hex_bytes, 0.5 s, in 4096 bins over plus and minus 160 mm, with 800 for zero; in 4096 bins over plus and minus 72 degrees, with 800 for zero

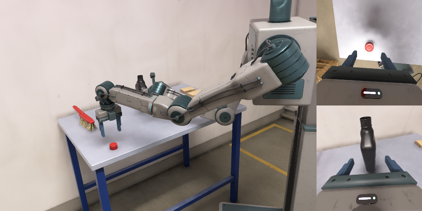R -109 543 1510, -36 38 85, 92 0 39, 95. L -267 586 1137, -3 100 5, 83 0 56, 73. Camera 680, -3 38 92, 100 7 0

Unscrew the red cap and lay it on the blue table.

7F78037A58008008002288068037B1800800800574
